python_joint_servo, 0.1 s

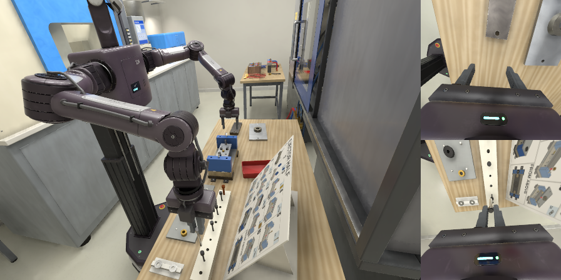R joints 101 63 -119 69 -74 12 11, 501 -510 173, 0 0 -100, 100 -9 0, 12. L joints 96 40 -127 87 -57 6 44, 510 262 90, 0 0 -100, 100 -6 0, 72. Torso joints 862. Base. Camera 644 -829 624, -21 85 -49, 98 18 -10
right.servo_j([1.767, 1.106, -2.083, 1.197, -1.284, 0.203, 0.189])
right.gripper.move(0.012)
left.servo_j([1.678, 0.706, -2.216, 1.522, -0.997, 0.104, 0.760])
left.gripper.move(0.072)
torso.move(0.862)
base.move(0.000, 0.000, 0.000)

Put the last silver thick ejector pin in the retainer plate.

right.servo_j([1.813, 1.091, -2.096, 1.347, -1.292, 0.179, 0.343])
right.gripper.move(0.000)
left.servo_j([1.676, 0.705, -2.216, 1.520, -0.995, 0.103, 0.760])
torso.move(0.863)
